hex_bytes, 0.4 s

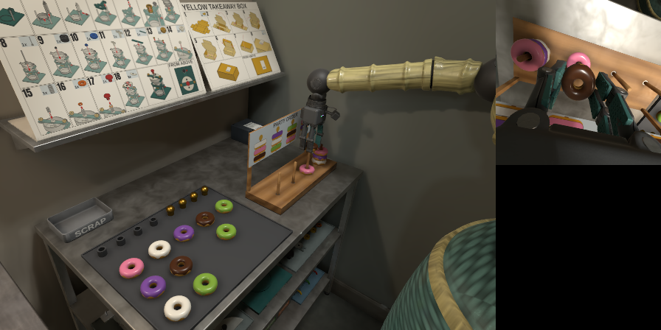R 250 497 1053, 0 100 -1, -63 -1 -78, 49. Base. Camera 647, 2 49 87, 100 -4 0

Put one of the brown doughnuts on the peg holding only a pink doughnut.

80680EA13800800800922800800800
